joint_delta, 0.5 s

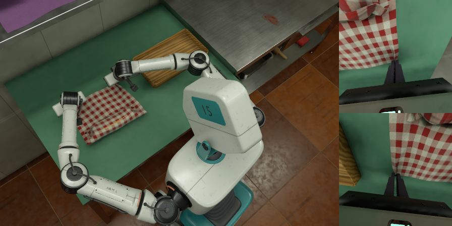R joints 99 8 -96 65 -104 79 -113, 648 -41 17, 43 -7 -90, 14 99 -1, 8. L joints 103 31 -104 71 -91 65 -147, 677 201 17, 43 -5 -90, 14 99 1, 2. Torso joints 242. Base. Camera -26 396 1235, 27 -37 -89, -71 -70 7

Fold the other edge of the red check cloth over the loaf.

R525511519523521529541501 L524510510517515529539499 B500500500
